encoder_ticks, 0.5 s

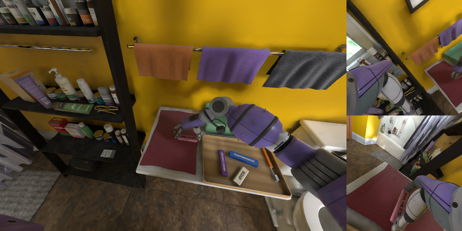R joints 83 27 -65 86 84 -66 -44, 505 -4 70, 0 0 -100, 1 100 0, 92, tips 15 -6 125, 24 103 125, 6 100 126, -10 43 56. L joints 34 118 38 105 114 -87 30, 390 322 538, 0 0 -100, -100 0 0, 96, tips 15 12 123, 21 -106 124, 4 -106 125, -13 -107 122. Torso joints 410. Base. Head 9 45. Camera 174 13 533, 70 11 -70, 16 -99 0
2996,2361,1311,3021,3002,1294,1551,92,15,-6,125,24,103,125,6,100,126,-10,43,56,2433,3393,2481,3239,3345,1053,2394,96,15,12,123,21,-106,124,4,-106,125,-13,-107,122,410,0,0,2048,2153,2556

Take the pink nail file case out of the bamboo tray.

3013,2214,1259,2951,2932,1330,1633,77,15,9,127,23,96,127,6,94,126,-10,43,56,2433,3393,2481,3239,3345,1053,2394,96,15,12,123,21,-106,124,4,-106,125,-13,-107,122,410,0,0,2048,2154,2556
